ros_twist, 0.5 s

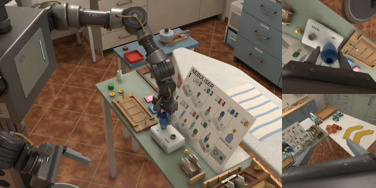R 449 -424 471, 81 15 -56, 16 -99 -2, 110. L 598 202 113, 1 1 -100, -85 53 0, 57. Camera 705 -917 1213, -14 75 -65, 98 18 -1

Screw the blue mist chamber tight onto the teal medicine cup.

right_twist: {linear: {x: 0.000, y: 0.000, z: 0.000}, angular: {x: 0.00, y: 0.00, z: 0.00}}
right_gripper: {position: 0.110}
left_twist: {linear: {x: 0.000, y: 0.001, z: 0.005}, angular: {x: 0.00, y: 0.00, z: 1.91}}
left_gripper: {position: 0.057}
